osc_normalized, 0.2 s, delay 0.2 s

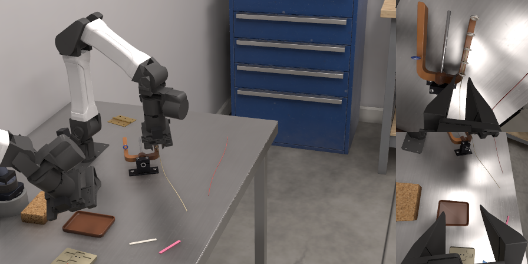R 249 -23 117, 15 63 -77, 91 22 35, 75. L 287 325 59, -3 13 -99, 88 47 3, 26. Camera 996 -1205 914, -32 84 -44, 94 34 -4

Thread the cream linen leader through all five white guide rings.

[0.000, 0.000, 0.000, 0.000, 0.000, 0.000, -1.00, 0.059, -0.077, -0.075, -0.053, -0.013, 0.070, 0.29]
